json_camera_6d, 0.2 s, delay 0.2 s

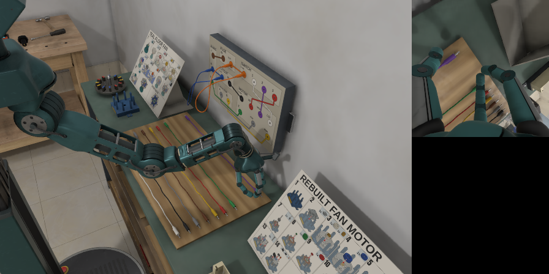R 163 189 1105, 19 94 30, -53 35 -77, 53, tips 0 -83 152, 9 5 153, -9 5 153. Base. Camera 1766, 2 -77 -63
{"arm": {"position": [0.163, 0.189, 1.105], "rotation": [0.827, 0.015, -0.563, -0.531, 0.352, -0.771], "gripper": 0.053, "thumb": [0.000, -0.083, 0.152], "index": [0.009, 0.005, 0.153], "middle": [-0.009, 0.005, 0.153]}, "base": [0.000, 0.000, 0.000]}

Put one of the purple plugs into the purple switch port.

{"arm": {"position": [0.162, 0.203, 1.117], "rotation": [0.829, 0.022, -0.559, -0.530, 0.353, -0.771], "gripper": 0.053, "thumb": [0.000, -0.084, 0.152], "index": [0.009, 0.005, 0.153], "middle": [-0.009, 0.005, 0.153]}, "base": [0.000, 0.000, 0.000]}
